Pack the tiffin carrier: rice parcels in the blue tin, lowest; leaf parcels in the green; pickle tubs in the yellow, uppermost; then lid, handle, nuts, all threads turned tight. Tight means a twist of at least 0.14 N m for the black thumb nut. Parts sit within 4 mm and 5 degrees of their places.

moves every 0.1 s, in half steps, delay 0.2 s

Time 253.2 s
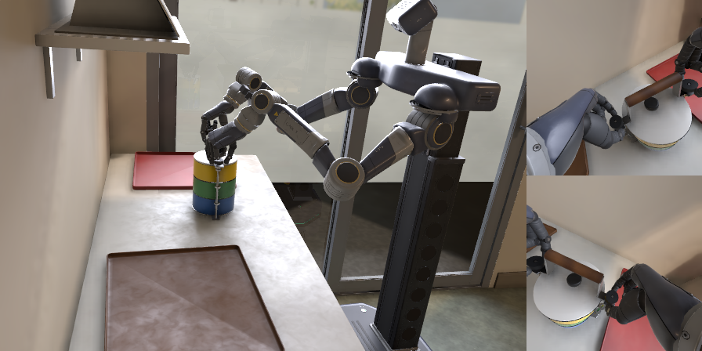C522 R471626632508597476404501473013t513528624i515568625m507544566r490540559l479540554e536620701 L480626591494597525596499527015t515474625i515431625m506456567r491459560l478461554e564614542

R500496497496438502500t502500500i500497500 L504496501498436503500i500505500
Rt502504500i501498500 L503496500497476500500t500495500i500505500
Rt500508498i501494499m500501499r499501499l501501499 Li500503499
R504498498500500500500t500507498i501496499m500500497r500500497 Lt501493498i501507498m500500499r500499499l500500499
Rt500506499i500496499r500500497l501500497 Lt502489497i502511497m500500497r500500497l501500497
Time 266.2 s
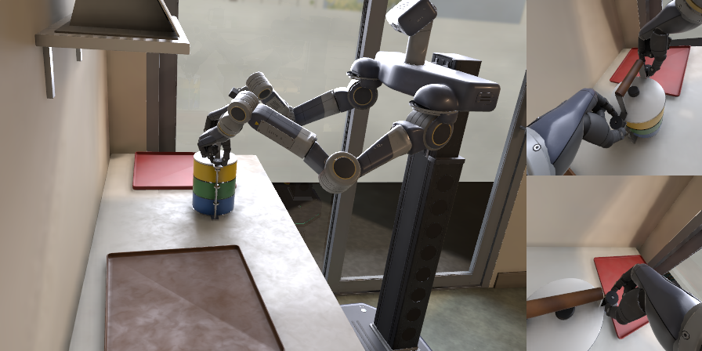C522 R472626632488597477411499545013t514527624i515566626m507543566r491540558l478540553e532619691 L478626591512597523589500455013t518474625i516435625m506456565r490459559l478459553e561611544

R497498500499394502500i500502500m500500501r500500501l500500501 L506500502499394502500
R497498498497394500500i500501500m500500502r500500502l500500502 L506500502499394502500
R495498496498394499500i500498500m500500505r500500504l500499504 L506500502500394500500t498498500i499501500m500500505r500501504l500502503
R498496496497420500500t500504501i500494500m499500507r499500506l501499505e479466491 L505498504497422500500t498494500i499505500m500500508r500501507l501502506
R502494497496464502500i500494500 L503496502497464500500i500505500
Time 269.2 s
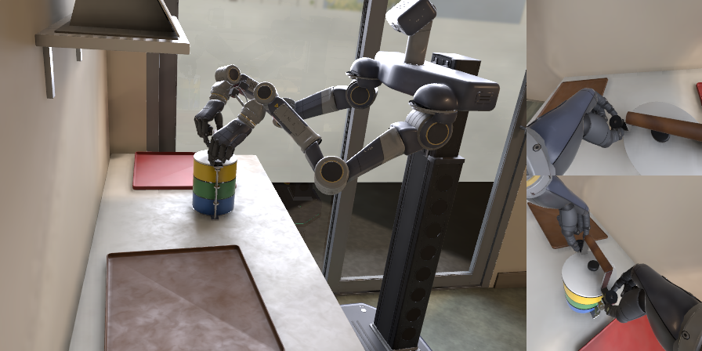C522 R471626632519597483432500427012t514528625i515568626m506543574r490540566l479539560e533614701 L479626591481597517568500573012t514472625i515433626m506457574r490460566l479461559e559619560

R503498500500520500500t502508498i501492499m500500497r500500497l501500497 L501498498500520500500t501488497
R504498501500562500500t501509498m500500497r500500497 L501500496501562498500t501488497m500500497r500500497l501499497
R507498501502594501500i501493498m500500497r500500497l501501497 L501500496501594498500m500500497r500500497e526514444
R507498501502604501500t502510497i501492497m500500497r500500497 L498498496502604501500m500500497l500500498
R506500499500606500500t502511497i501490497m500500497r500500497l500500498 L497498498502606501500m500500497r500499497l500500498
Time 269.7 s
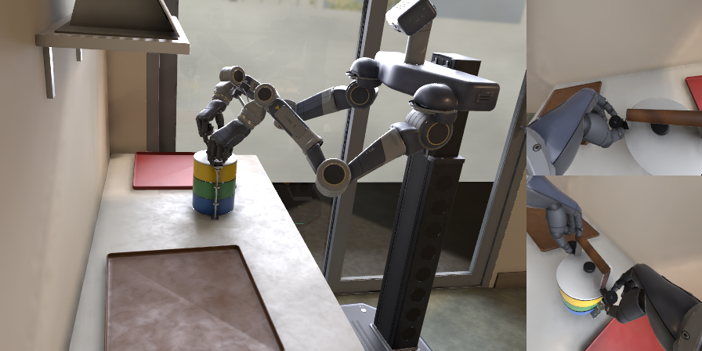C522 R471626632515597479418500443011t514529624i516565626m506543571r490540563l479539557e534617703 L479626591486597521582499557011t516471624i515434625m506456571r490460563l479460556e561620557

R507500498500606500500m500500497r500500497l500500498e478490453 L497498498502606501500
R507498498500602500500t502510498i501491498 L496498499502604501500t499490498i502509498m500500498l500500498
R504498498500570500500t501504499i501496499m500500501r500501500l500501500 L497498500503572502500t500496499i501504499m501500500r500501500l501500500
R501498498500528500500t501500500i501500500r500500502l500500501 Lt499500500i500499500m500500501r500501501l500500501
R500500503490478503500t501499500i500502500 L503498500512476497500t499501500i499497500
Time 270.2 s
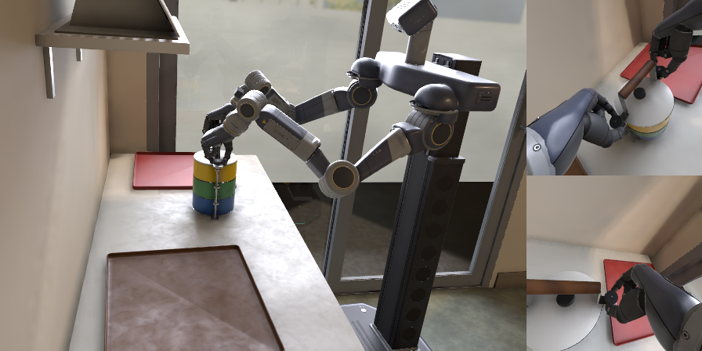C522 R472626632490597476407500537010t514529624i516565625m507543566r491540558l479540553e532618695 L479626590510597523593499463011t517472625i515435625m506456567r490459559l478460553e561615549

R501502506478434506500t501498500i500503500e541538567 L505500496525434491500t499502500i499496500r500500501
R498502509469416507500 L506502495532416492500i500497500
R495500509465412503500i500501500 L509502495534414499500i500499500
R494502505465412496500t500498500m500500501r500500501l501500501 L511502496535414504500t499502499m500500502r500500502l500500502
R492502504465414490500 L511502496534414509500m500500505r500500504l500500503
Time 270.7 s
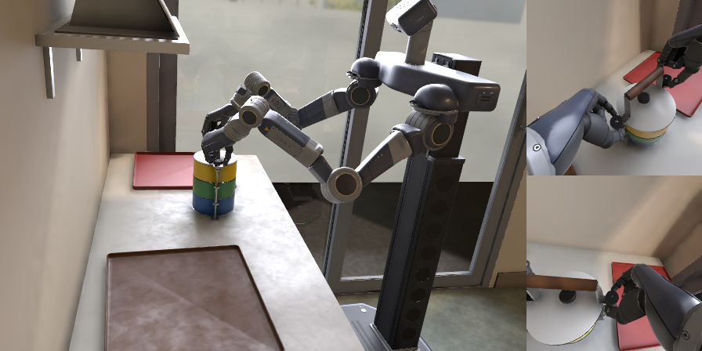C522 R472626632497592460401501511015t514526624i516568625m507543567r491540560l479540554e539624702 L479626590504591540600500491016t516475625i515431625m506456567r490460560l478460554e566622548

R492500501467424490500t501498500m500500503r500500502l500500502 L510502497527424511500t499501500m500500505r500500504
R493498499473436489500t501499500i499501500m500500504r499500503l500499503 L510502500521438512500m500501503r500500502e526538528
R494498498479444488500m500500504r499500503l500499504 L509504505519446512500m500500502r500500502l500500501e521528529
R498496496486460492500l500500502 L508502503513460510500m500499502r500500502e512518524
Rm500500502r500500502l500500502 Ll501500501
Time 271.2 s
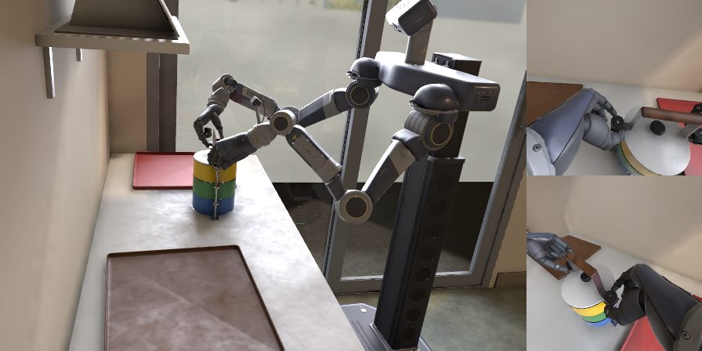C522 R471627632540576448420501440017t514524624i516569625m507543571r491540562l479540556e536621701 L479626590461576552580500560017t515476624i515430625m506457572r490460564l478460557e577639555

R503498500498496499500
R503498500500500500500 L503498500500500500500
Ll500501501
R503500500
hold
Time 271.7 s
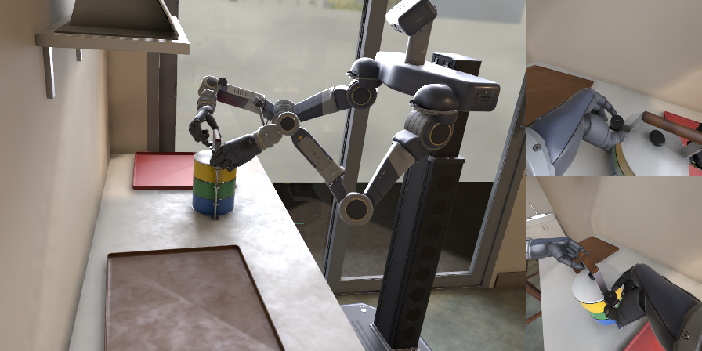C522 R471626632552571452432500427017t515524624i515570625m507543574r490540566l479539559e532615697 L480626590448571548568500573018t515476625i515430625m506456574r490460566l479460558e579641558

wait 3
Rt501504500i500497500 L502500497t500495500i500503500
Rt501505500i500496500 Li500504500
Rt500505500i500496500 Lt500495500i500504500
Rt500499500i500496500 Li500504500
Rt500504499i500497499 Lt500497499i501502499
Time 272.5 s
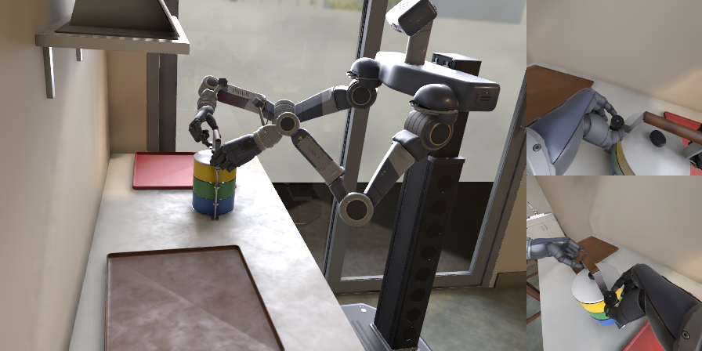C522 R471626632552571452432500427014t515526624i515567625m507543574r490540566l479539560e532616697 L480626590448571548568500573013t515473625i515433625m506456574r490460566l478461559e579641558

Rt501510497i501491497m500500498r500500498l500500498 Lt500491498i501508498m500500498r500500498l501500499
Rt501517495i502485495m500500497r500500497l501500497 Lt501484495i502514496m500500497r500500497l501500497
Rt501518495i502485496m500500497r500500497 Lt501483494i502516495m500500497r500500497
R503498500500504500500m500500497r500500497l501501497 L501498498500504500500t501483494m500500497r500500497l501500497
R506500502500526500500m500500497r500500497 L498498496500526500500t501483495i502516495m500500497r500500497
R508500503502550501500m500500497r500500497l500500498 L496498495500552500500m500500497r500500497l500500498
R509500505502562501500t502516495m500500497r500500497l500500498 L495498494500562500500m500500497r500500497l500500498
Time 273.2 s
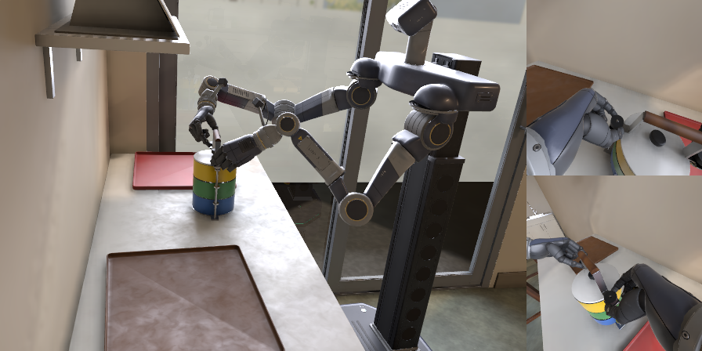C522 R471626632551571451431500428011t515528624i515565625m507543570r490540562l479539556e532616697 L479627590449571549569500572010t515470624i515435625m506456571r490460563l479461556e579641558

R510502503500570500500e562562531 L494500495500570500500
R510502503500580500500m500500497r500501498l500501498 L491500495501580498500m500500497r500499497l500499498
R512502501500584500500 L490500497501586498500
R510500500500574500500 L491498498502574501500m500500497
R508498499498556499500t502515496m500501498r500501499l500501499 L493498499503556502500m500499498r499499499l500499499
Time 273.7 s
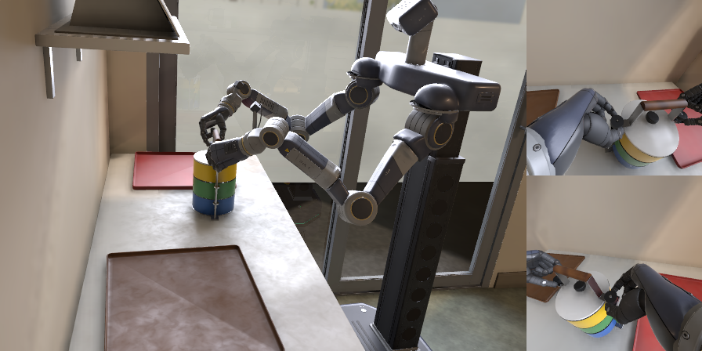C522 R472627633514571431402500480010t514529624i515565625m507543566r490540558l479540553e548633706 L479627590487572569598499520010t515471624i515435625m507456566r490460558l479460553e576634548

R507500498500546500500 L494498501502546501500
R507500498500544500500 L496498502500544500500
R507500498500544500500t503515496m500501500 L496498502500544500500t501483495i502514496m500500499r500499499
R506500499500534500500t501507498i501493498 L499498502499532502500t500492498i501507498r500499500
R503498500500516500500t500499500i500501500m500499500e491496493 L502496501499514502500t500501500i500499500m500500501r500501500
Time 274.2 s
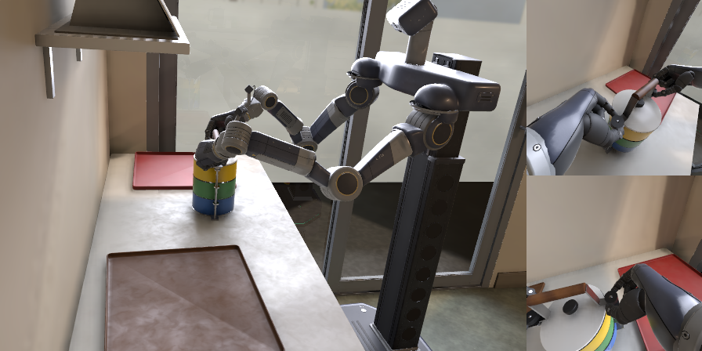C522 R472626632476571434406500534011t514529624i515565625m507544563r490541557l478541551e554641700 L478627589525571566594499466011t516471624i515436625m507455563r490459557l478459551e563617548

R499498502503494500500t500498500i500502500m500499500 L503498500500494500500t500502500i500498500m500500501r500501500
R498500503503472500500i500502500 L506498499500472500500t500502500i500498500
R498500503500458500500 L510500497500458500500
R496498502498456499500 L511498499500456500500i500500499
R496498502500456500500 L508498499500458500500t500502500i500501500m500500501r500500501l500500501
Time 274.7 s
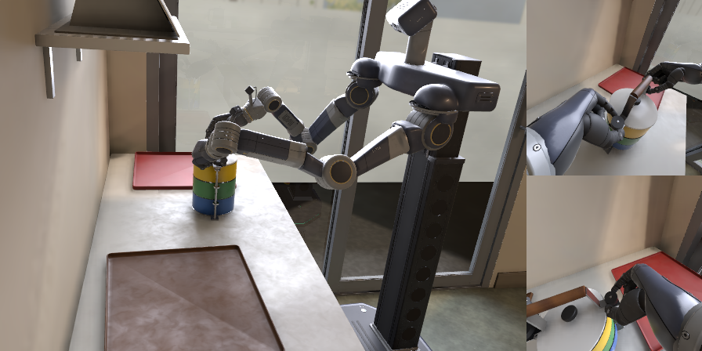C522 R472627632472571436408500540015t514526624i515567625m507544563r490541557l478541551e553641699 L478627589528571565592499461015t515474625i515434625m507455563r490459557l478459551e561614549

R496500502500450500500 L507500501500452500500i500501500e543550490
R492500501500434500500 L510502500498434499500t500501500
R491498498500418500500m500500503r500500502l500499501 L516500502498418499500
R491496498497418500500 L515496504502418501500
R492496497497426500500l500500502 L511496506502428501500
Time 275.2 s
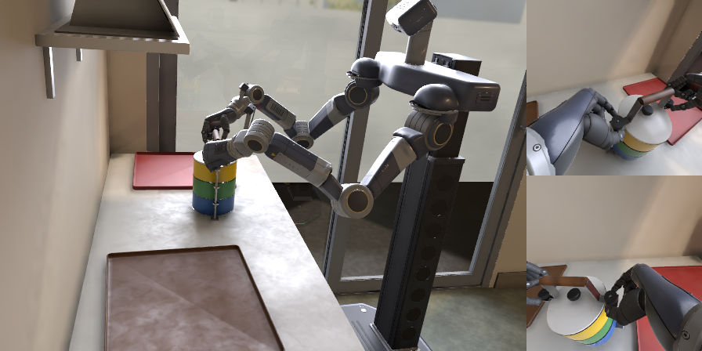C522 R471627632506572431400501491015t514526624i515568625m507544563r490542557l478541551e550635706 L479627589494572570600499509016t515476624i515433625m507455564r490459557l478459552e574632546

R494496495500434500500r500499501l500500501 L508500506500434500500
R498496493500440500500t501503501i500496500m499500509r500499507l501498507 L506500505500440500500t499495500i500498501m499501510r500501509l501502508
R502496494499462502500 L508498503500462500500t500494500
Rt501504500i500495500 L504498501i500499500
Rt501502500i500498500 Lt501496499i501505499m500500502r500499501l500500501
